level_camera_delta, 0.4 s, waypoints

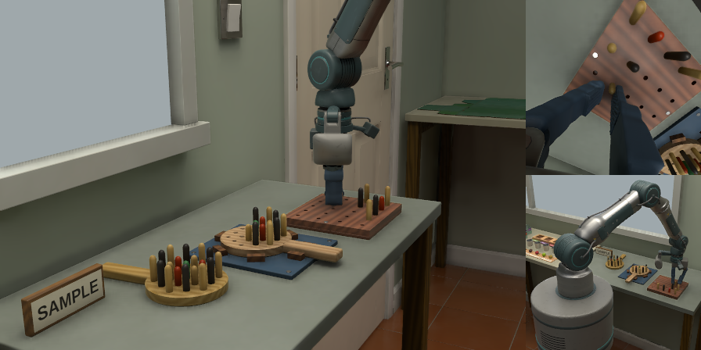R 131 349 1185, 0 100 0, -14 0 -99, 16. Base. Camera 1200, 0 25 97, 100 2 0

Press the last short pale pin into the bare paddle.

R500500500500500500484 B500500500
